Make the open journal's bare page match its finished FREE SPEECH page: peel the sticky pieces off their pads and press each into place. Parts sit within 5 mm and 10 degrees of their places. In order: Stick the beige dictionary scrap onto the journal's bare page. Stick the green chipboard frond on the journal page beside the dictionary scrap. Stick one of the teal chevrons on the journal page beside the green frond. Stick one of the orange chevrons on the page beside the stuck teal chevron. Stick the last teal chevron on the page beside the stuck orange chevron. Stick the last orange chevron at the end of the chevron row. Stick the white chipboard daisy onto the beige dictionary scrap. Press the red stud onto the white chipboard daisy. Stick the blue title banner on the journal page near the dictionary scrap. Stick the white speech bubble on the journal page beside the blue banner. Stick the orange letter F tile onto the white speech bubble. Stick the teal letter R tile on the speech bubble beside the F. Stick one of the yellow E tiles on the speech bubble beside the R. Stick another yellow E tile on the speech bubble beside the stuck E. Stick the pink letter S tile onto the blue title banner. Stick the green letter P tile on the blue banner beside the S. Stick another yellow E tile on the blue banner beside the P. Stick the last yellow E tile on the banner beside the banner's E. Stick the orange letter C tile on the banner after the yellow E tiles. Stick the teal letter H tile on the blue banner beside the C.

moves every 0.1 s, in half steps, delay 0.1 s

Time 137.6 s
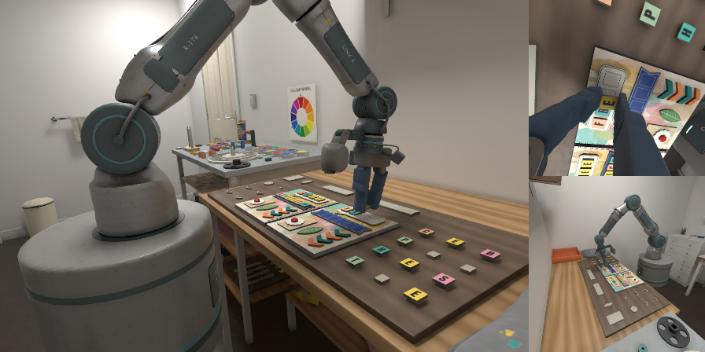C513 R555568425486599492414484452024e500437411

hold
hold
R498508501
R497516504500502500500
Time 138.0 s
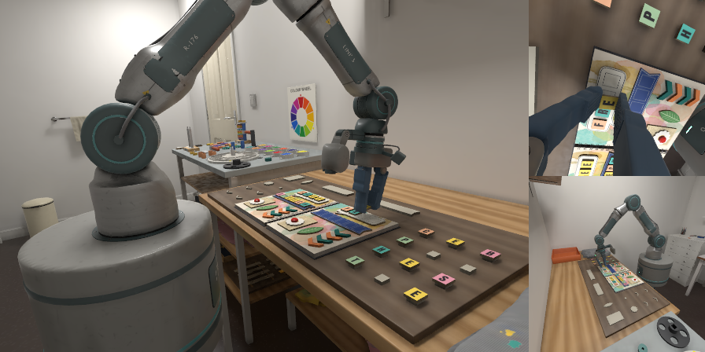C513 R555569424486599492414484452024e501437411

R498520501
R498516501
R499510498
R497504499500500500510
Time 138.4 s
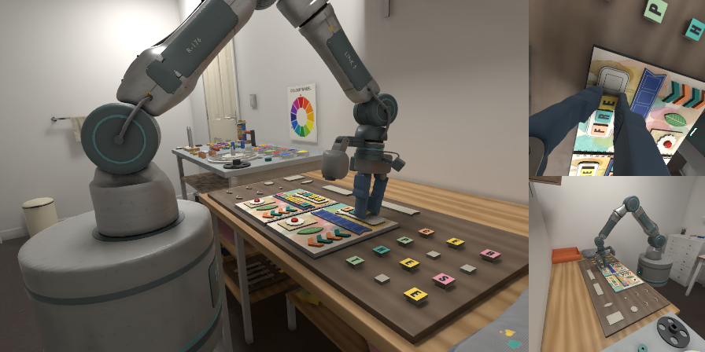C513 R555573425485599492414483452024e503439412

R497500499500500500504
R497498499
hold
hold
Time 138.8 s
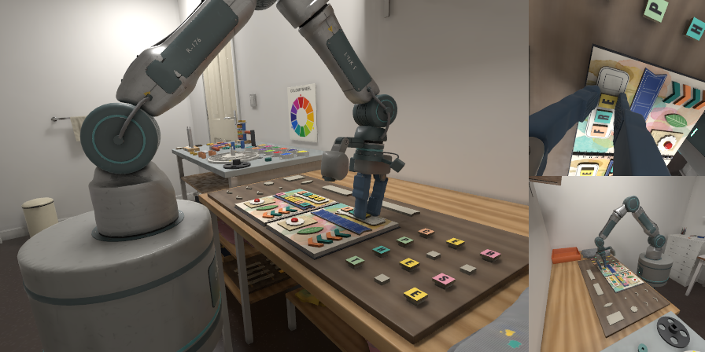C513 R555573425486599492414483452028e503439412

hold
R499490498
R500482500
R511482508
R521490516
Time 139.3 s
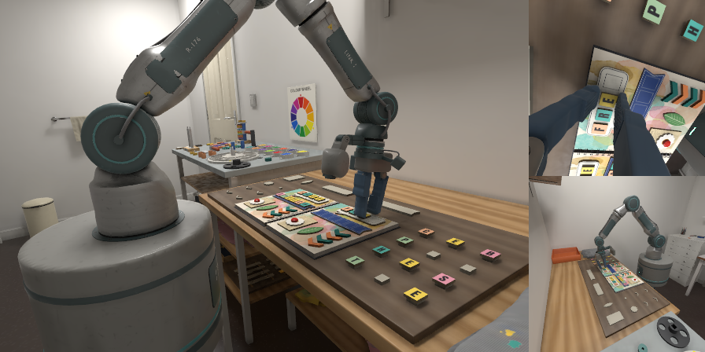C513 R555571425485599492414483452028e502438412

R518504514
R507514505
R497520499
R497520499
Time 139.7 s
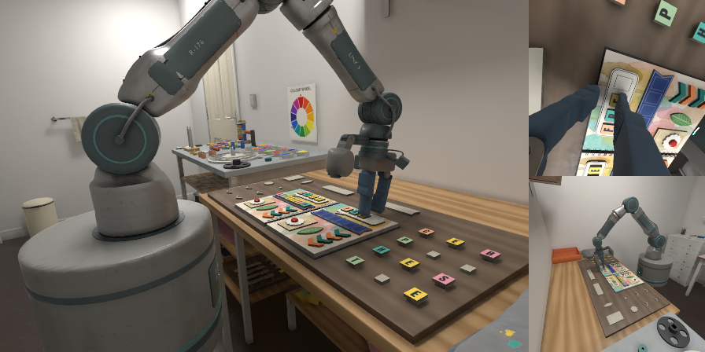C513 R558572427485599492414483452028e504440413

R497522499
hold
hold
R497494499
R500468496500500500503
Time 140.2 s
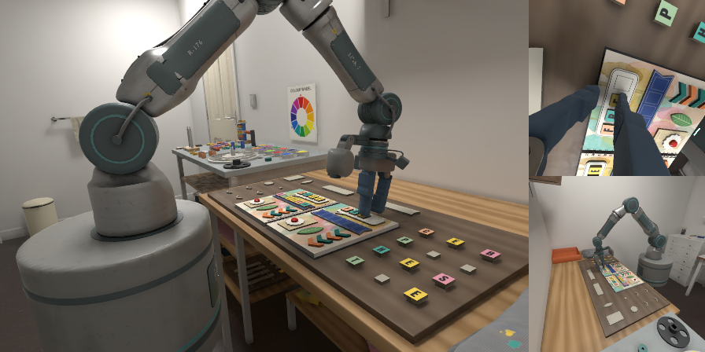C513 R558572427485599492414483452028e505441413

R507454483500500500503
R517458467500500500503
R535476448499500503503
R549488432497500504500
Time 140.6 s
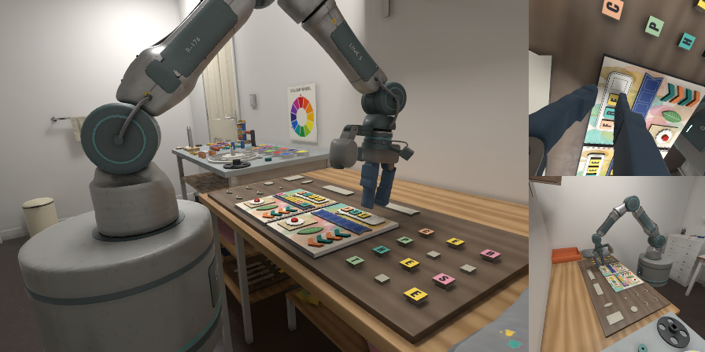C513 R560566424485598492414483452031e502438411

R554496423495500504500
R554500423495500504500
R555504422495500504500
R555508422497500504500
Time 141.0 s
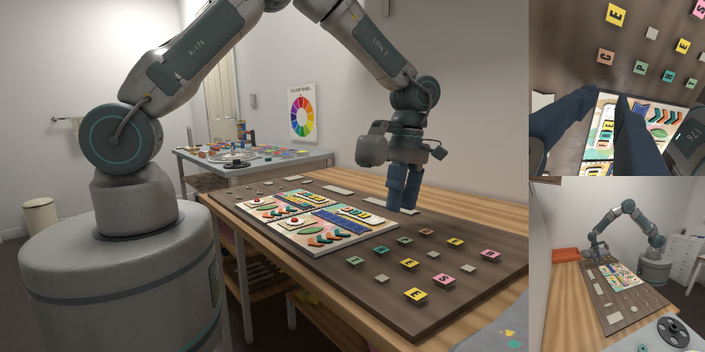C513 R571565410481598490414479453031e509443404

R554512423497500504500
R551512426497500504500
R542514440495500504500
R533516453495500504500
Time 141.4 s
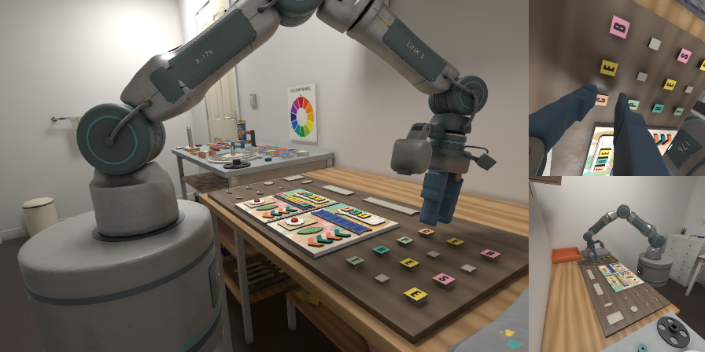C513 R582567394478597488415475453031e517453397

R519514471
R510508484498500501500
R504502494
R499500498
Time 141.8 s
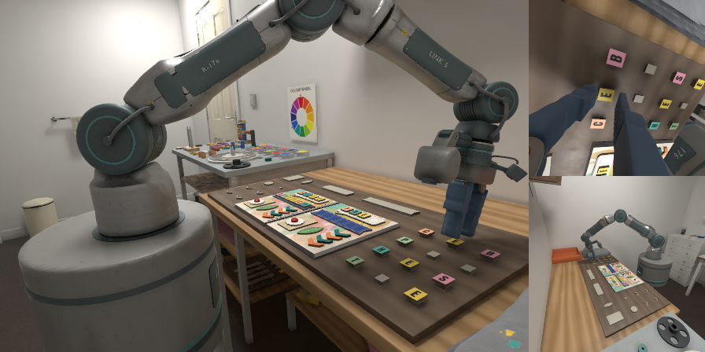C513 R588570386475596487416472454031e522460393

hold
hold
hold
hold
hold
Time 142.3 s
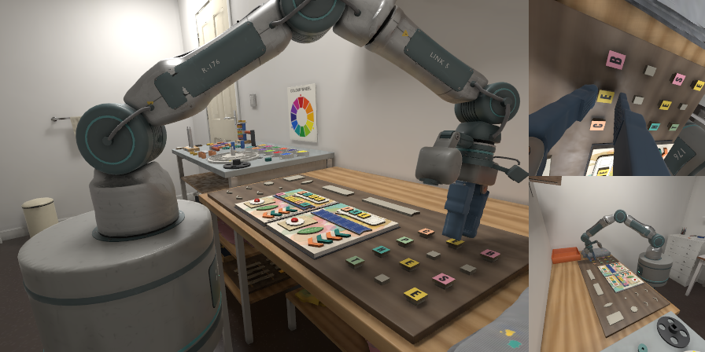C513 R588570386475596486416472454031e522460393

R497496504
hold
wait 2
R496508497
R496518497500498500500
